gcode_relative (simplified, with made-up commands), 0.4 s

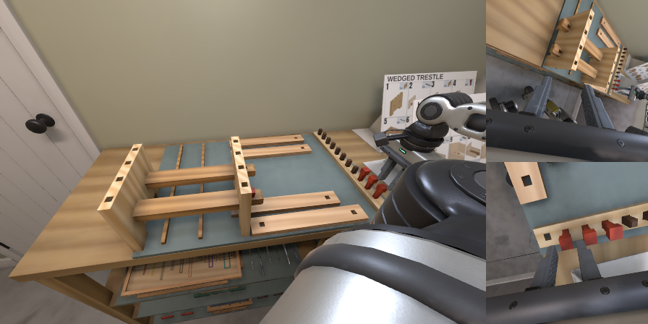R 100 -585 96, 1 0 -100, 84 -54 1, 28. L 436 162 326, 13 -68 -72, -33 -72 62, 44. Base. Camera 104 -56 457, 57 -51 -64, -66 -75 0

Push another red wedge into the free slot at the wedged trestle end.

T1 G91 G1 X-0.4 Y-0.2 Z-21.0
